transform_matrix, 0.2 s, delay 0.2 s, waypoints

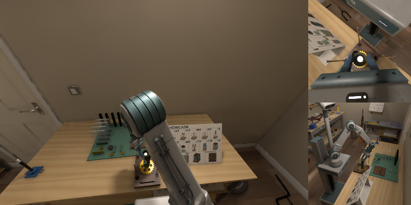R 373 163 199, -36 -36 -86, -72 70 1, 43. Base. Camera 13 143 811, 83 -7 -55, -9 -100 0
matrix: -0.596 -0.716 -0.363 0.373 -0.619 0.698 -0.361 0.163 0.512 0.010 -0.859 0.199; gripper: 0.043
base: 0.000 0.000 0.000

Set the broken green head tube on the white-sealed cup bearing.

matrix: -0.616 -0.704 -0.353 0.371 -0.604 0.710 -0.362 0.165 0.506 -0.009 -0.863 0.197; gripper: 0.033
